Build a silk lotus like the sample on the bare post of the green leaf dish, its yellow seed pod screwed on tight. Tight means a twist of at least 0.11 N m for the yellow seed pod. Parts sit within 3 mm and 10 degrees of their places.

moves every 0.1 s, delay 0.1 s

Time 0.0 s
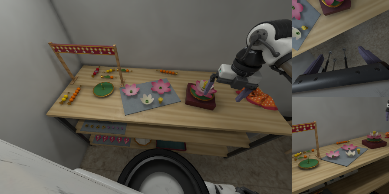C550 R577588321500600500595500469110e592554236

hold
B501503500
B504509500
B508518500
B512526500
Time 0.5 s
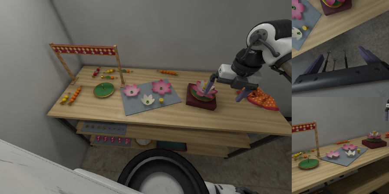C550 R577588321500600500595500469110e592554235

B514532500
B516535500
B516535500
B514532500
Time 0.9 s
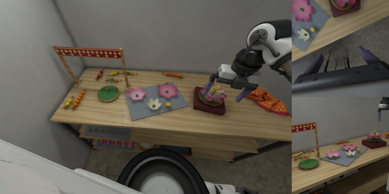C550 R577588321500600500595500469110e594554234

B512527500
B509520500
B505511500
hold
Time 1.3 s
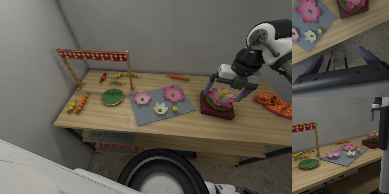C550 R577588321500600499595500469110e593554235

hold
R492503503500501500460e498491501 B500500500
R480507509501501500460e495482504
R467511515501502499460e496484513
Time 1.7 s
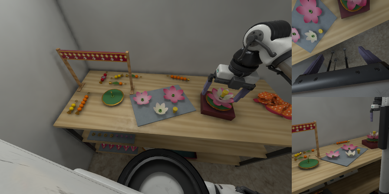C550 R574589322500600500595500468110e591553236

R458514518501503500500
R453515520502503500500
R451516521502502500460e501504535
R451516521502502500460e499504539
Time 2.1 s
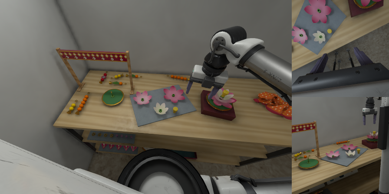C550 R556595330501600502593499464076e591548245

R451517521502503500460
R451517521502503499472
R451516521502503500500
R451516521502503500500
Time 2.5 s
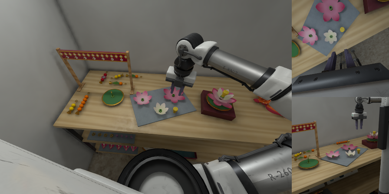C550 R535602340503600504592499460026e589548263

R452516521502503500500
R452516521502503500500
R452516521503503500500
R451515521502503499500
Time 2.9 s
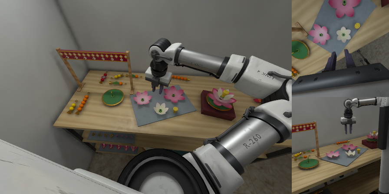C550 R514610349504600506590499456026e581546284

R451515521502503499500
R451516522502503500500
R452516522502503500500
R452516521502503499500
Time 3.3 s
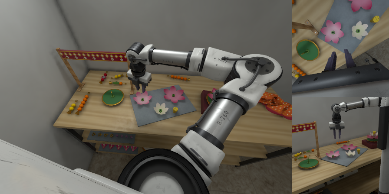C550 R492617359505600508588499452026e567547304

R452516521502503499500
R452516521503503500500
R451516521502503500500
R451516522502503500500
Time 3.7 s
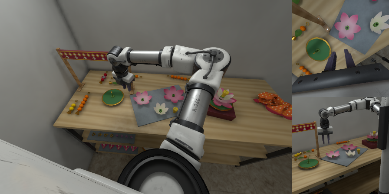C550 R471624368507599511585499447026e549551320

R451516522502503500500
R452516521502503499500
R453516521502502499500
R458519520502502500500
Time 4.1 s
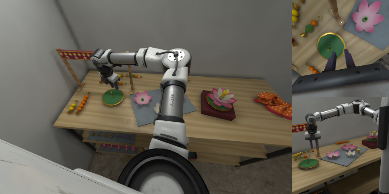C550 R450631378510599512583499444026e527556331

R467522518502502500500
R481521512
R494516506
R500508503
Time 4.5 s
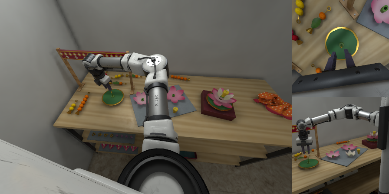C550 R438640384511598514581499442026e511564335

R501503501
hold
hold
hold
R503507500
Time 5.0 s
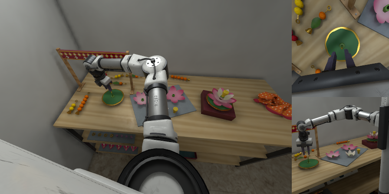C550 R438641385510598514581500442026e510565335

R506515500
R506522501
R505524502
R503524503
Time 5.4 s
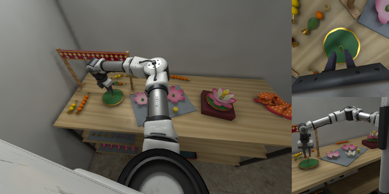C550 R440647385510598514581500442026e512568336

R502521503
R501516502
R501510502
R501504501
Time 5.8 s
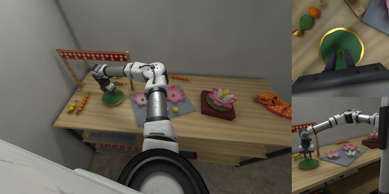C550 R441656386510598514581500442026e511573336

hold
R500500500500500500474
hold
hold
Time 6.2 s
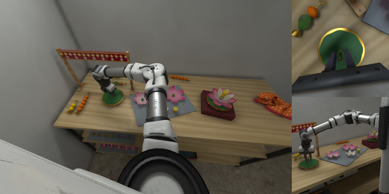C550 R441657386510598514581500442026e511573336

hold
hold
R500500500500500500500
hold
hold
